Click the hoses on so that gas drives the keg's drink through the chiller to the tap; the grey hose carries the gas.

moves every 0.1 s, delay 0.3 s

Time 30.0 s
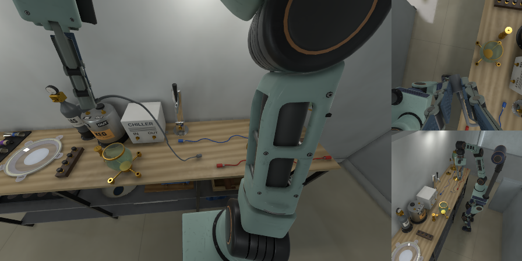C547 R439540311485598487444502583019e526507294 E495547

R469506511517491499500
R469506511518491499500
R468507512518491498500
R468507512517491498500
R468507512517491499500
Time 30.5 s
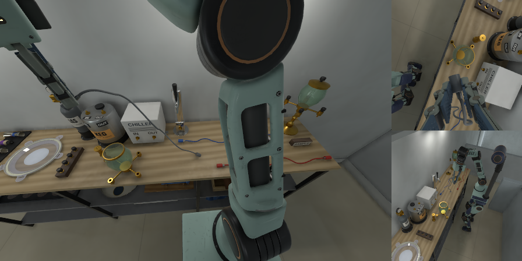C547 R422544317488598516431480569019e511510294 E495547

R468506512517491499500
R469507512517491499500
R469508513517491499500
R470509514517491498500
R471510516517491498500e485509502
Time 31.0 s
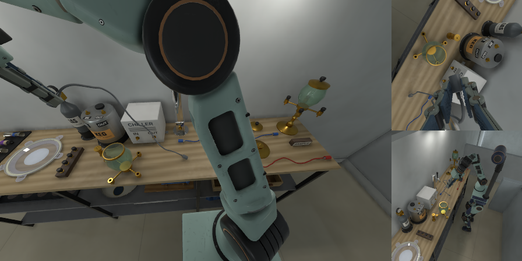C547 R406548322487590541421465550019e500513293 E495547

R471513519516491498500
R471516522515490497500
R469521527514489494500
R469525533512489492500
R471529538511489491500
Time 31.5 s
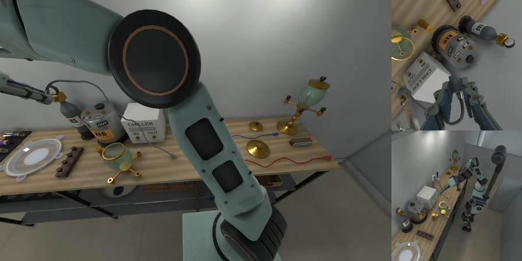C547 R388555332480573566412457521019e488519293 E495547

R475530539512489491500
R478530539512489491500
R478531539511489491500e488522516
R478532540511489491500e488524517
R478532541511489491500e488525515
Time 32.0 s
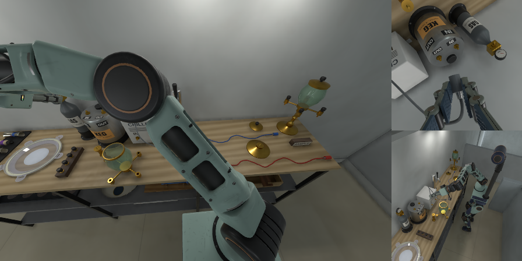C547 R374569349477562575405469496019e479528297 E495547

R478531541511488491500e487526513
R478531540511488491500e487528512
R480530538511490492500e488529511
R483527534509492494500
R489521528505495496500
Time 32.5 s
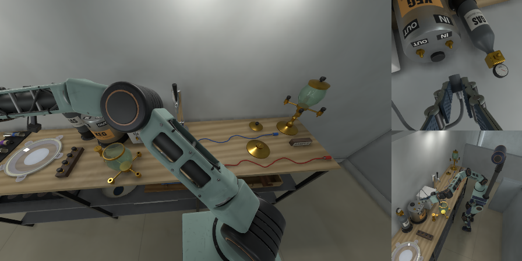C547 R362586371470550581405489472019e471541304 E495547

R495515522
R500507513
hold
R501500500500500500500
R501500500
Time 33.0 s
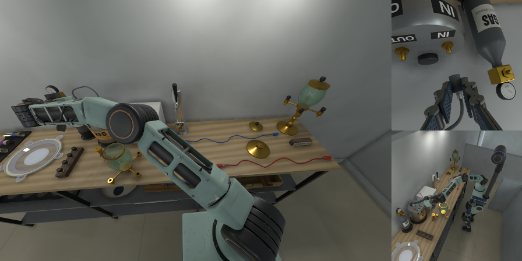C547 R355598386466544583408500462019e465556308 E495547

hold
R501501501
R500505499
R499510498500500501500
R499512498
R500512499501500501500
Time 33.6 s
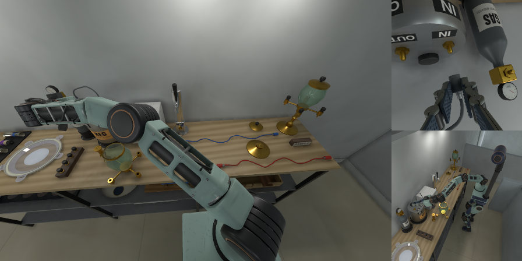C547 R356598386466544583408500462019e465556308 E495547

R500512498
R500512498
R500510499
R500509500
R499507501
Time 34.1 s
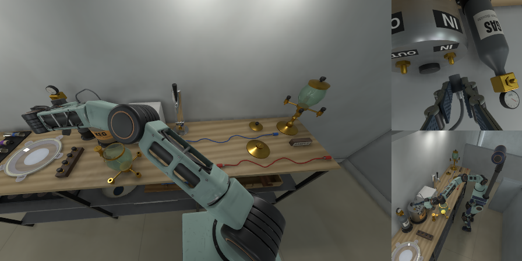C547 R356604385465543583408499462019e464557308 E495547

R499505501
R499504501
R500505501
R500506500
R500506500
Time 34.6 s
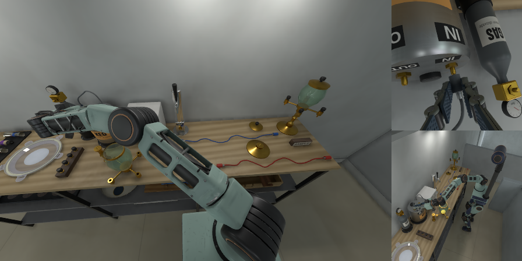C547 R355608385465543583408499462019e464559308 E495547

R500506499
R500505499499500500500
hold
hold
R500508500
